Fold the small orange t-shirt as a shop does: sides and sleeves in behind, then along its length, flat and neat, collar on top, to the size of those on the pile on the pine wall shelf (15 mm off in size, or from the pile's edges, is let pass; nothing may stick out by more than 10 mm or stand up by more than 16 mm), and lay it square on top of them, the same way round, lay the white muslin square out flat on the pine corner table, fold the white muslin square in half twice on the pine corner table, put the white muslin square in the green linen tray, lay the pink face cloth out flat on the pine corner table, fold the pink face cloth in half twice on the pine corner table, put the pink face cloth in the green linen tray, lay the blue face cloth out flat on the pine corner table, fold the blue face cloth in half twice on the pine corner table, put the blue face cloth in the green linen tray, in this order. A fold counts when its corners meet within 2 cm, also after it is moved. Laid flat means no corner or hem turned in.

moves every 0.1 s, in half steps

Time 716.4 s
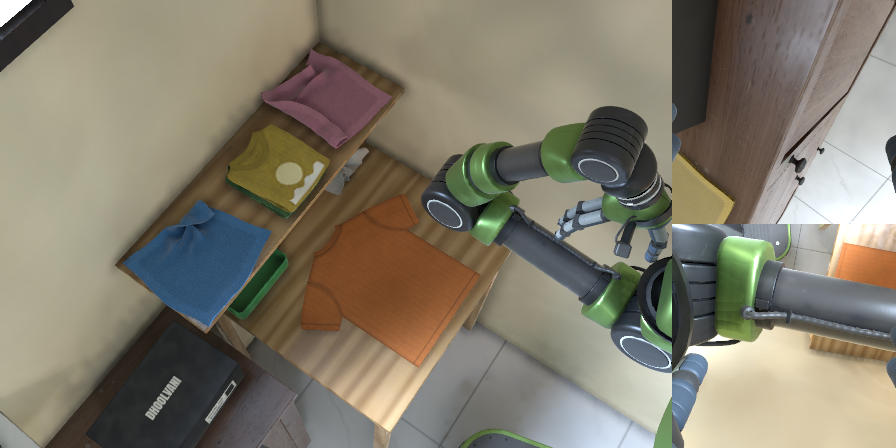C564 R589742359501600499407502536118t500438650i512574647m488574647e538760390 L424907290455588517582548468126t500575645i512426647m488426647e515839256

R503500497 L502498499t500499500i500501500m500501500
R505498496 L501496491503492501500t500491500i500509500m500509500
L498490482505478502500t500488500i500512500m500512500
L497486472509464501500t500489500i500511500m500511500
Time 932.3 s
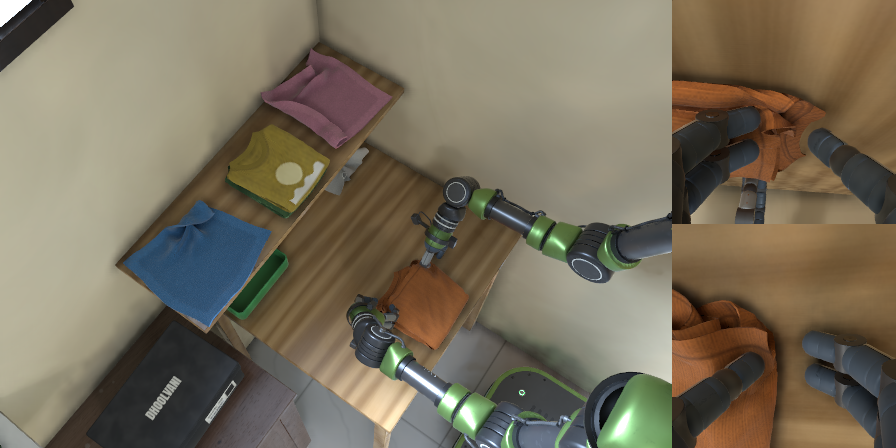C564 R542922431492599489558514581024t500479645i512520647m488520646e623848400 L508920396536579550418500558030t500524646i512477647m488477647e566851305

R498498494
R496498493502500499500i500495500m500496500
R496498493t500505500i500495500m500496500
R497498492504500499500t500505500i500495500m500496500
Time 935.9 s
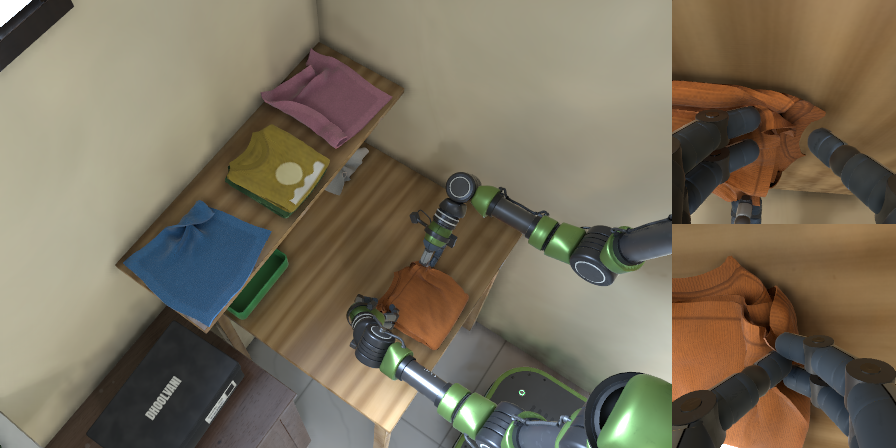C564 R538913424484596478556528578000t500496645i512504647m488506647e625848398 L508920396536579550418500558030t500524646i512477647m488477647e566851305

hold
R502490493495500504500
R502482487492500507500
R500476481489500510500
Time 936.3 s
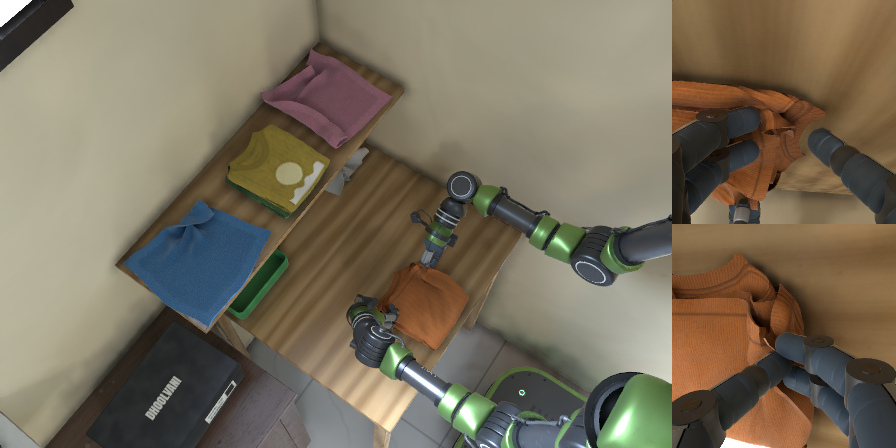C564 R538911423482595475555531577000t500496645i512504647m488506647e625849398 L508920396536579550418500558030t500524646i512477647m488477647e566851305

R499476477487500511500
R496480476488500508500
R495486474488500508500
R494492475489500506500
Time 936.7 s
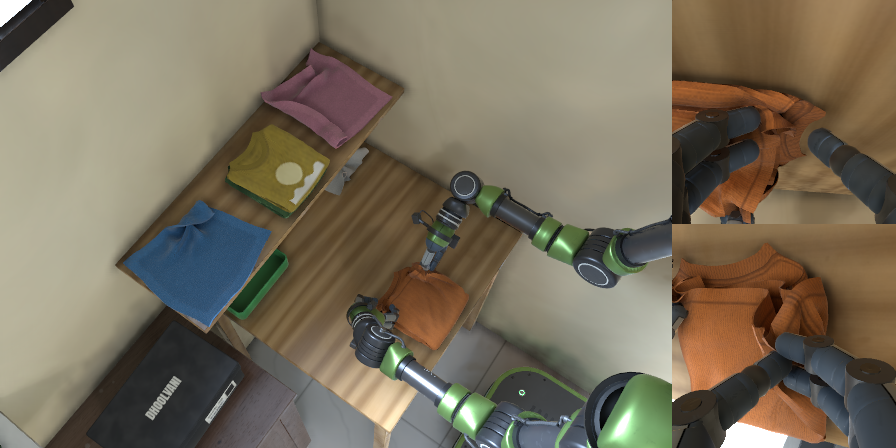C564 R537908419477592469553539575000t500496645i512504647m488506647e626849397 L508920396536579550418500558030t500524646i512477647m488477647e566851305

R492496475491500505500
R491496473491500505500
R491498473494500506500
R488500472492500507500
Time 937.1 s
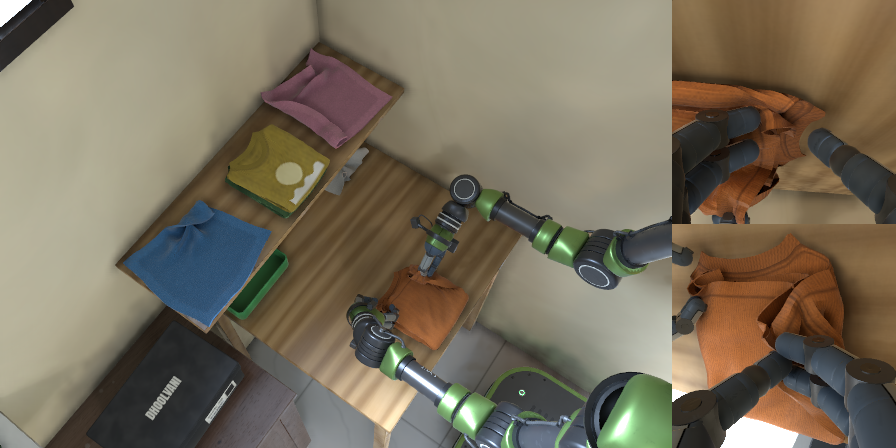C564 R536908415475590465552543573000t500496645i512504647m488506647e627849397 L508920396536579550418500558030t500524646i512477647m488477647e566851305

R488502470492500507500
R486502471490500508500
R486504471490500508500
hold
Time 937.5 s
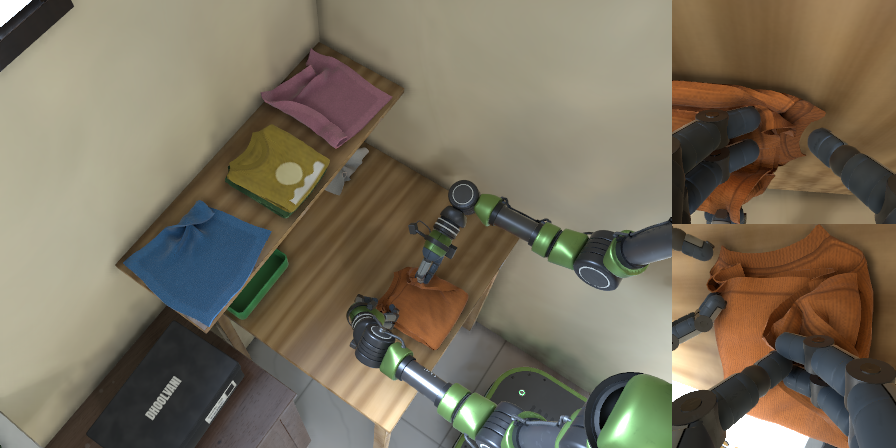C564 R533909411472587460551549571000t500496645i512504647m488506647e626849396 L508920396536579550418500558030t500524646i512477647m488477647e566851305

R495500487
hold
hold
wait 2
R501494496
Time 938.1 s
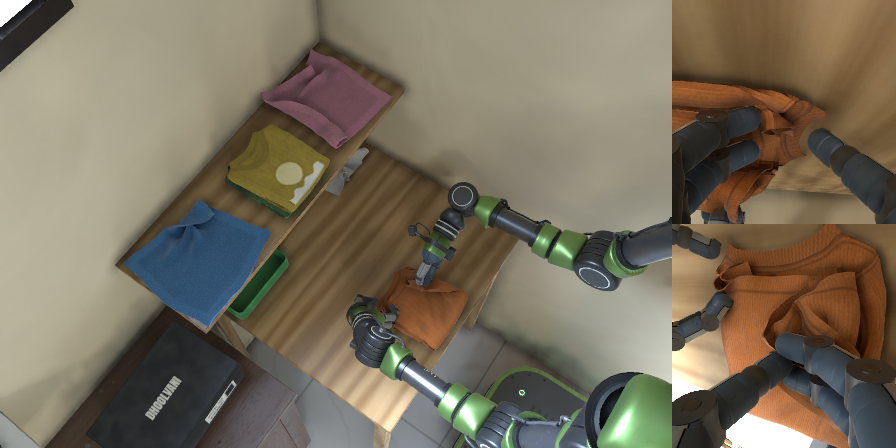C564 R533909410471587459550550571000t500496645i512504647m488506647e626849396 L508920396536579550418500558030t500524646i512477647m488477647e566851305

R502490493
R501486489
R502484489
R502484487
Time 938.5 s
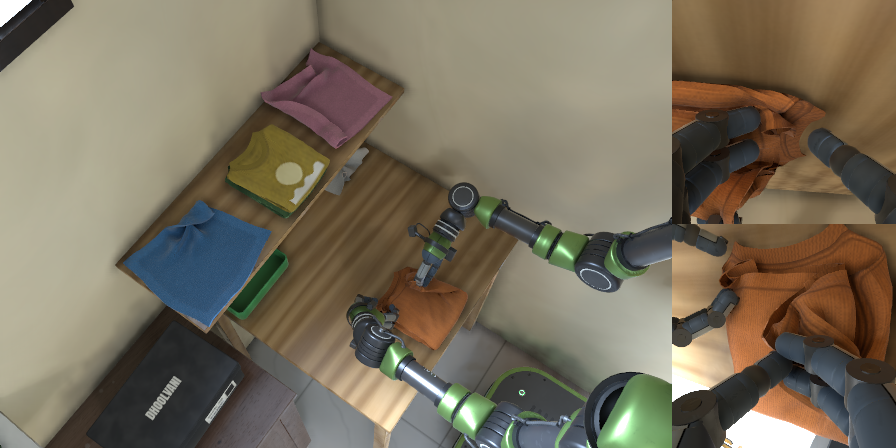C564 R533907409471587459550550571000t500496645i512504647m488506647e627850395 L508920396536579550418500558030t500524646i512477647m488477647e566851305

R502486487
R499486485
R499486484
R497486480
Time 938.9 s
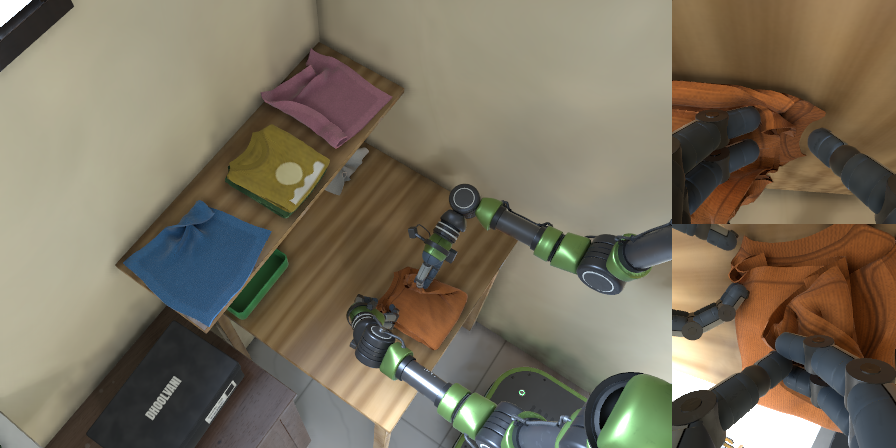C564 R532905407471587459550550571000t500496645i512504647m488506647e628850394 L508920396536579550418500558030t500524646i512477647m488477647e566851305

R497488480
R499490484
hold
hold
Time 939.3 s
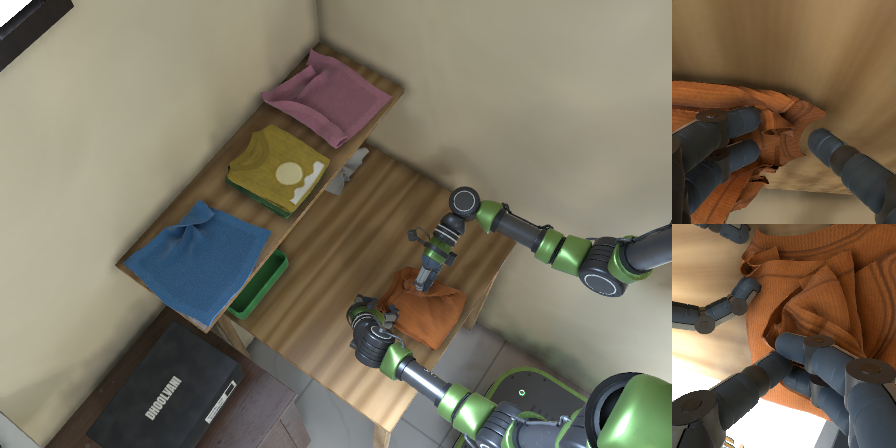C564 R532904404471587459550550571000t500496645i512504647m488506647e629851393 L508920396536579550418500558030t500524646i512477647m488477647e566851305

hold
R502500499
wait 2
R501506502
R498512505
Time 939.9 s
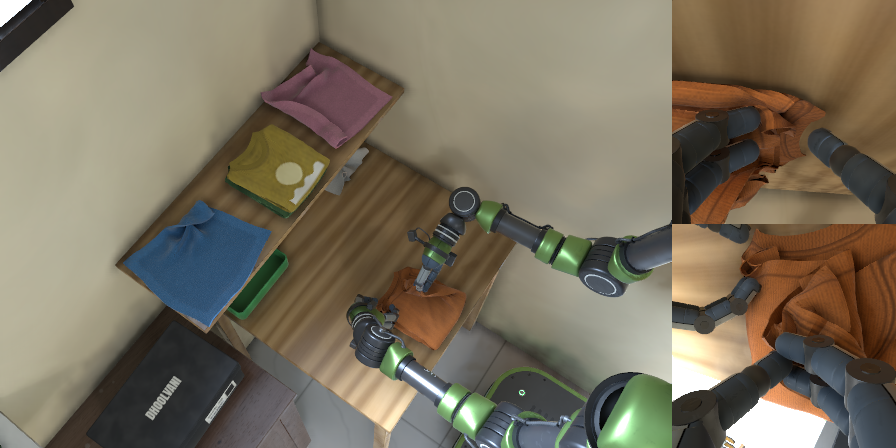C564 R532904404471587459550550571000t500496645i512504647m488506647e629851393 L508920396536579550418500558030t500524646i512477647m488477647e566851305

R496518508
R494518508
R495520510
R497520510
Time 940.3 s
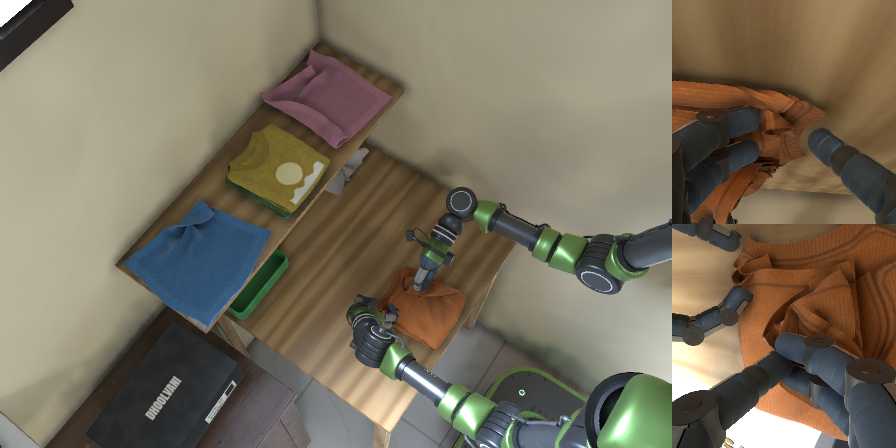C564 R531907406471586459550550570000t500496645i512504647m488506647e627850394 L508920396536579550418500558030t500524646i512477647m488477647e566851305

R499520511
R500518513
R501516515
R503516516
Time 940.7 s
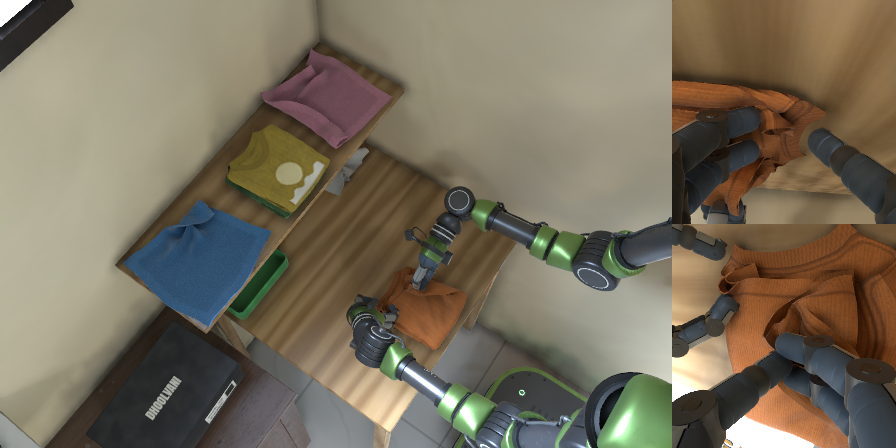C564 R531910408471586459550550570000t500496645i512504647m488506647e625849396 L508920396536579550418500558030t500524646i512477647m488477647e566851305

R504516518
R504516518
R504516518
R504514518
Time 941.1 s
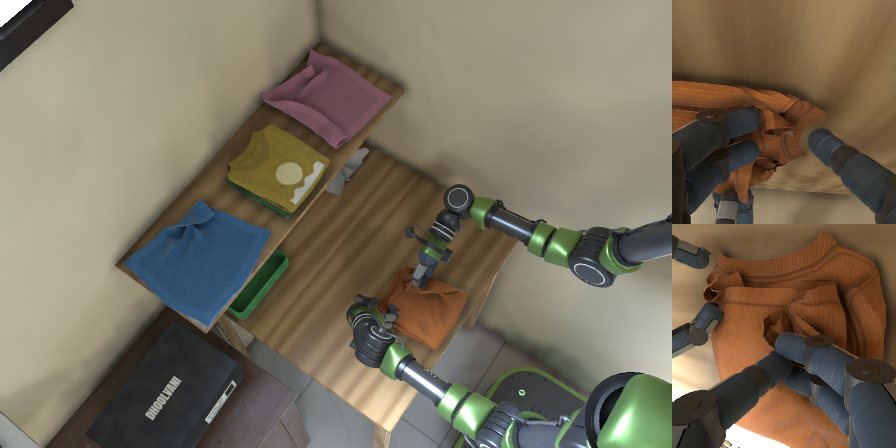C564 R531913411471586459550550570000t500496645i512504647m488506647e624848398 L508920396536579550418500558030t500524646i512477647m488477647e566851305

R505514520502500499500
R506514519
R507514521503500497500
R508512523
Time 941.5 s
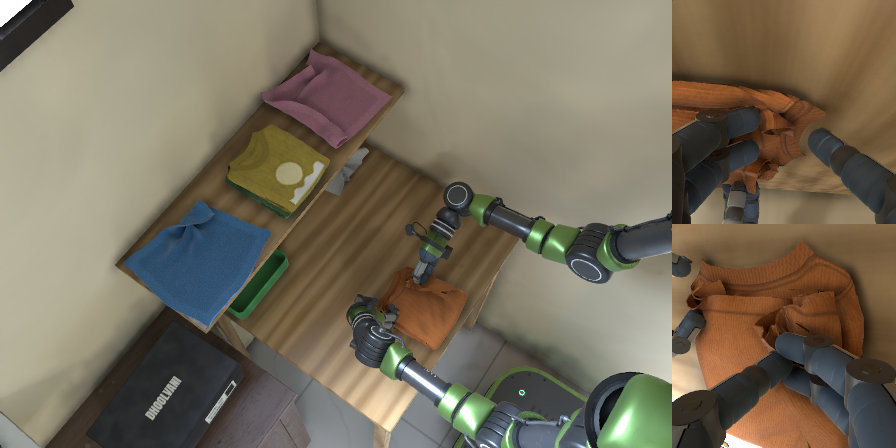C564 R532916414471587460550549571000t500496645i512504647m488506647e622848399 L508920396536579550418500558030t500524646i512477647m488477647e566851305

R508512523505500496500
R510512522
R510510522505500496500
R512508521
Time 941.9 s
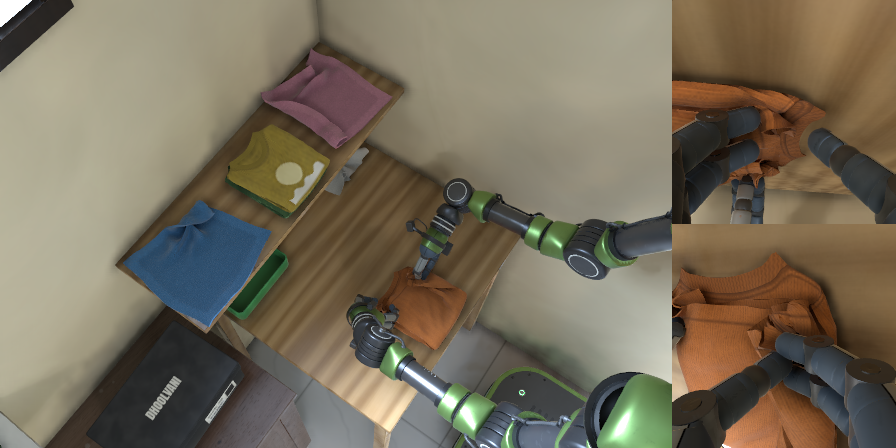C564 R533918418473588462551547572000t500496645i512504647m488506647e621847401 L508920396536579550418500558030t500524646i512477647m488477647e566851305

R512506521506500498500
R513506519506500498500
R509504514
hold
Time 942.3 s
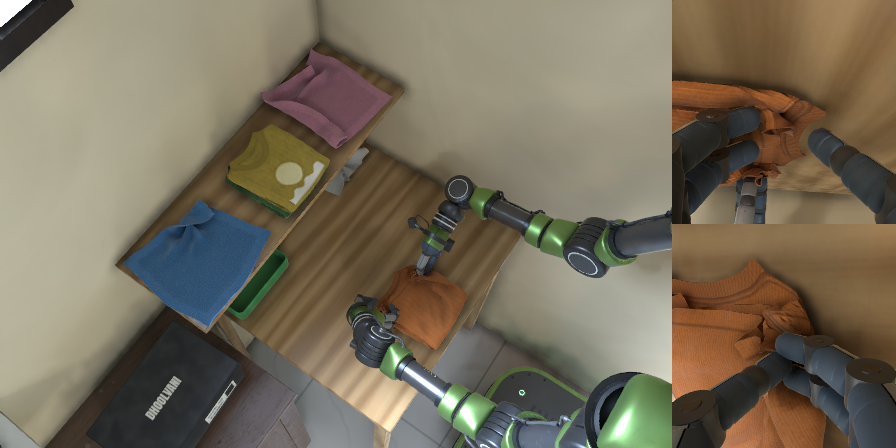C564 R534919421474590464552545573000t500496645i512504647m488506647e621846402 L508920396536579550418500558030t500524646i512477647m488477647e566851305

R503500503
hold
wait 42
R502498499501500497500t500526483i500478487m500479488
R503496501t500508493i500494494m500494495
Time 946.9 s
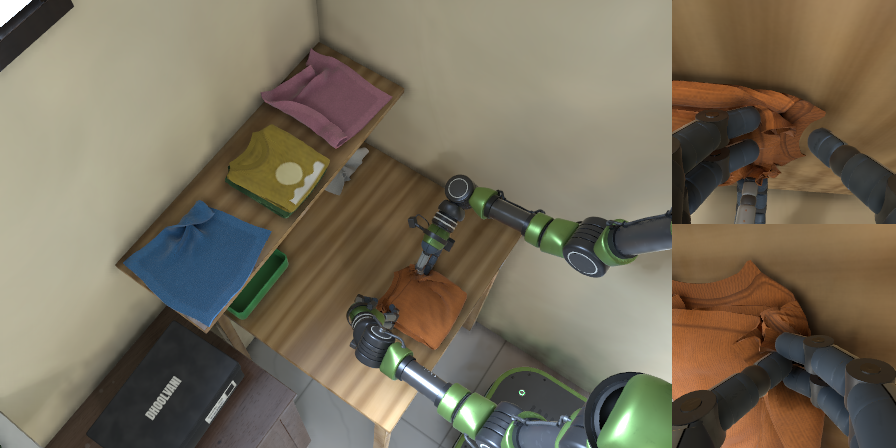C564 R535919421474590464552544573000t500496645i512504647m488506647e621846403 L508920396536579550418500558030t500524646i512477647m488477647e566851305

R503496503t500489499i500511498m500509499
R506494504502500499500t500483501i500516500m500514500
R506494504504500499500t500480502i500518501m500516501
R506494504t500487502i500512501m500510501
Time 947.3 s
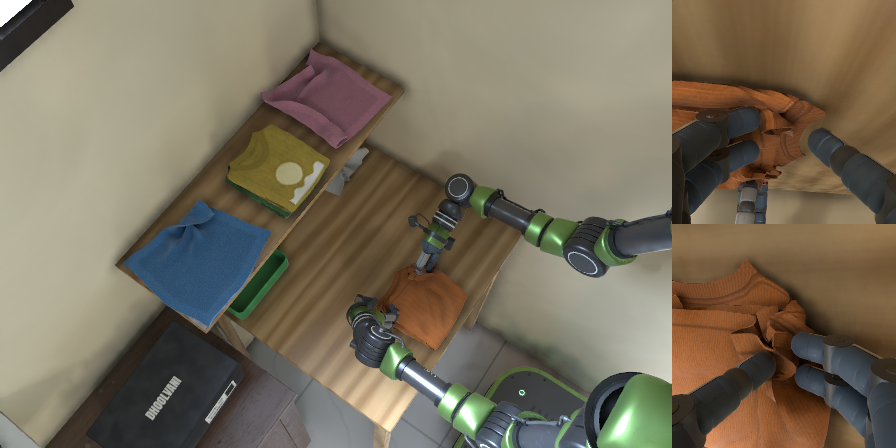C564 R535918422475590465552543574017t500483645i512516646m488516646e621847402 L508920396536579550418500558030t500524646i512477647m488477647e566851305

R505494502t500496500i500504500m500504500
R505496502502500499500
R505496502
R506494504502500499500t500501500
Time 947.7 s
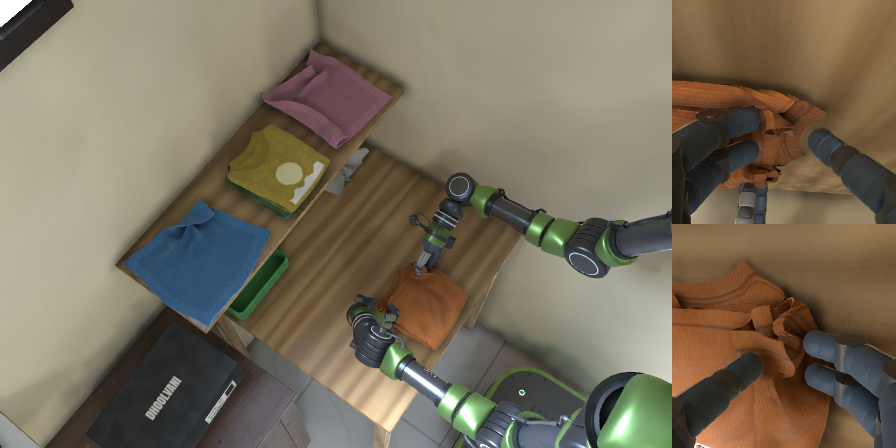C564 R536918423476591466553542574025t500478645i512521646m488520646e622847402 L508920396536579550418500558030t500524646i512477647m488477647e566851305

hold
R503496501
hold
hold
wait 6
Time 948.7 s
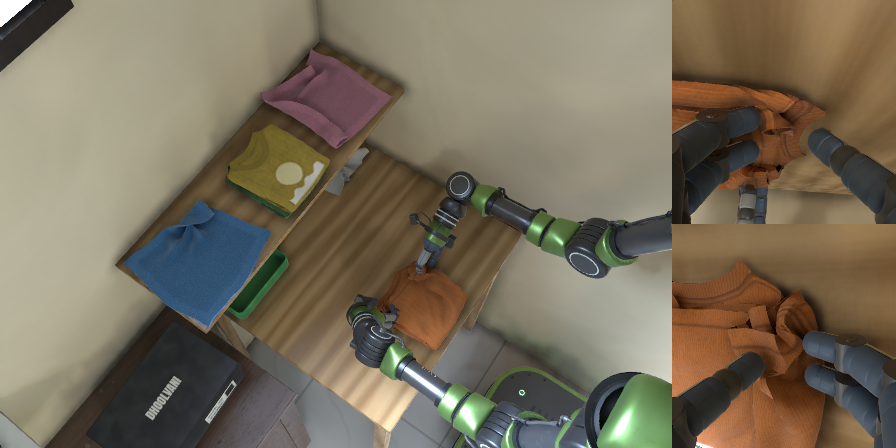C564 R536917423476591467553541574025t500479645i512520646m488520646e622847402 L508920396536579550418500558030t500524646i512477647m488477647e566851305

R506490504503500497500
R511482509507500496500
R513474513510500492500
R514470510510500492500
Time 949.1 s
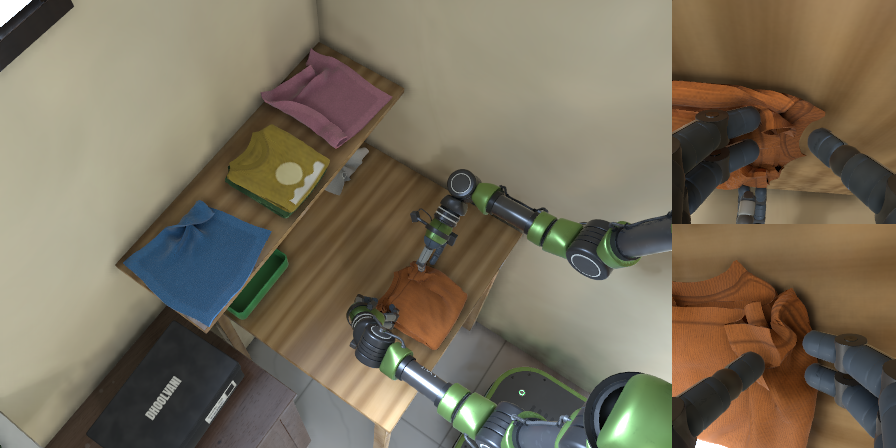C564 R537915425478593470554537576025t500479645i512520646m488520646e623847401 L508920396536579550418500558030t500524646i512477647m488477647e566851305

R510468505512500492500
R506466500512500492500
R502464495514500491500
R500464494512500492500
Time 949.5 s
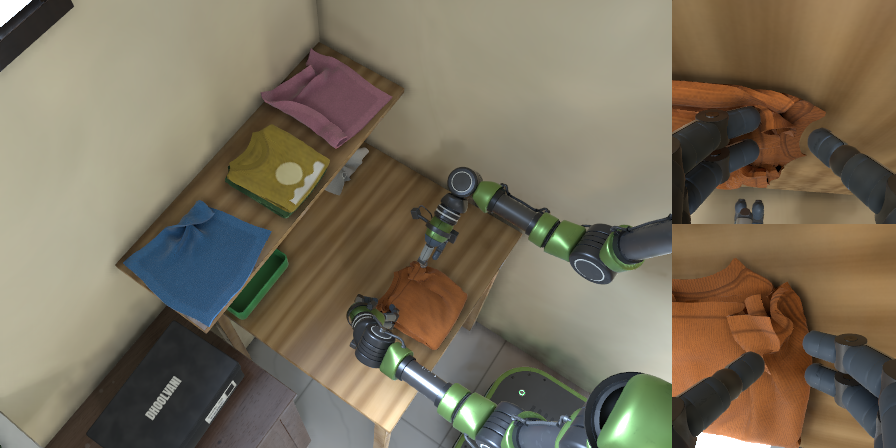C564 R538911425482595475555531578025t500479645i512520646m488520646e625848399 L508920396536579550418500558030t500524646i512477647m488477647e566851305

R500472494
R501482496505500496500
hold
hold
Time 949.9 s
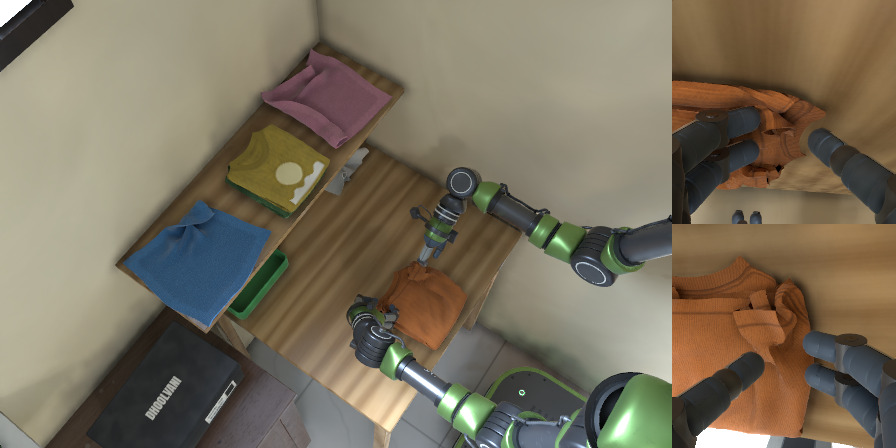C564 R538907425485597479556526579025t500479645i512520646m488520646e625849398 L508920396536579550418500558030t500524646i512477647m488477647e566851305

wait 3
R499506504t500502500i500499500m500499500
R499514511t500506498i500496499m500496499
R499520517t500502500i500498500m500499500
R500522519502500499500t500499500i500499500
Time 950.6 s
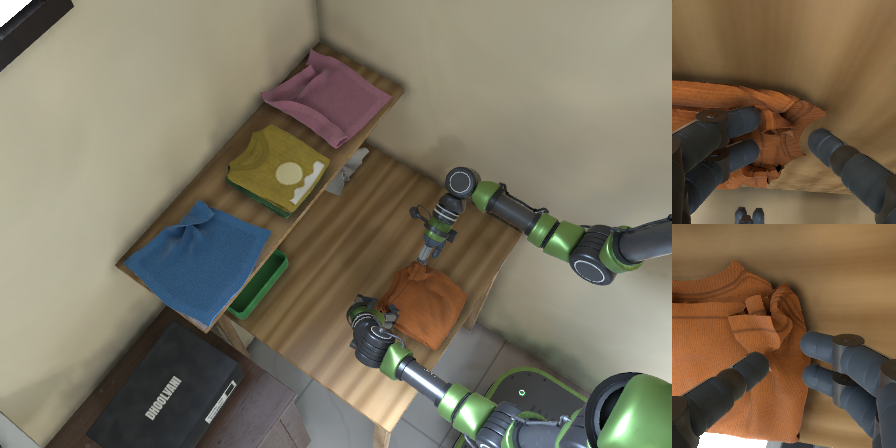C564 R538909426485597479556526579019t500483644i512518646m488518646e624848399 L508920396536579550418500558030t500524646i512477647m488477647e566851305

R500522519
R499522517
R499522517i500501500
R499522517502500499500
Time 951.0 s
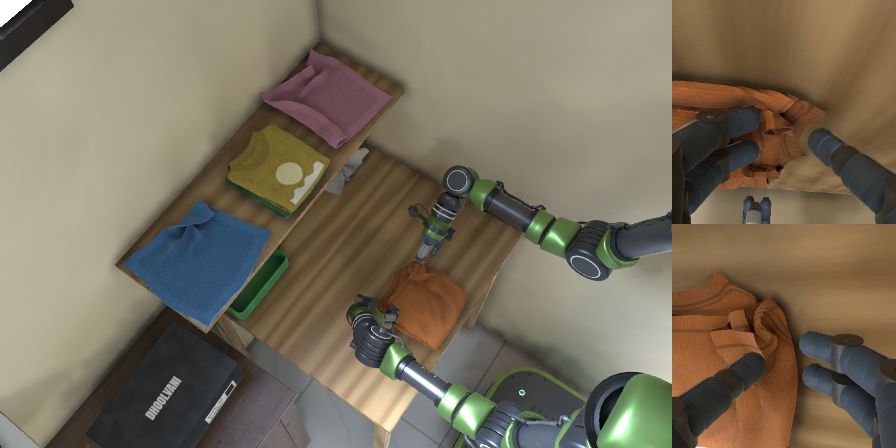C564 R538913429485597479556525579022t500480645i512518646m488519646e622847401 L508920396536579550418500558030t500524646i512477647m488477647e566851305

R499524517
R500524513
R499526509
R497528503
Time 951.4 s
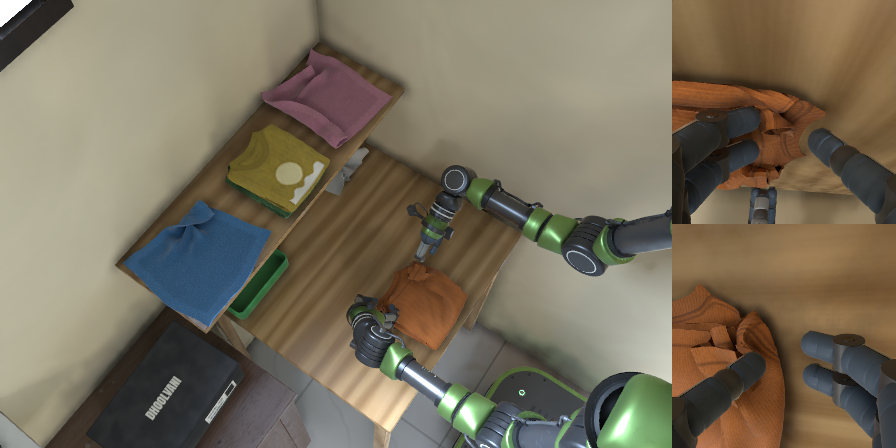C564 R537917432486597480556525579022t500480645i512519646m488519646e620846403 L508920396536579550418500558030t500524646i512477647m488477647e566851305

R497530499
R498530494
R498522494
hold
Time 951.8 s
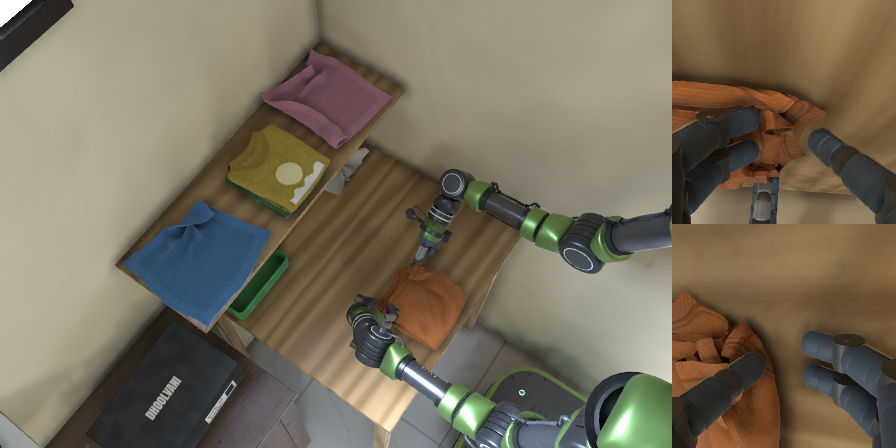C564 R537922431486597480556525579022t500480645i512519646m488519646e619845404 L508920396536579550418500558030t500524646i512477647m488477647e566851305

hold
R501500497
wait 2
R501498496502500499500t500504500i500496500m500496500
R498498494503500497500
